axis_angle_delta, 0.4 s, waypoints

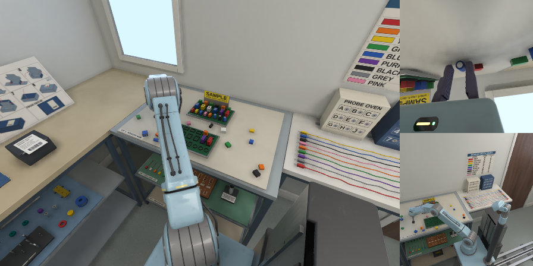R 519 -573 26, 9 -54 -84, 99 15 1, 25. Base. Head -63 43. Camera -22 111 626, 33 -65 -68, -89 -45 0

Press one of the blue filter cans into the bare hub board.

position: -0.2 -0.1 -0.2; gripper: 0.0
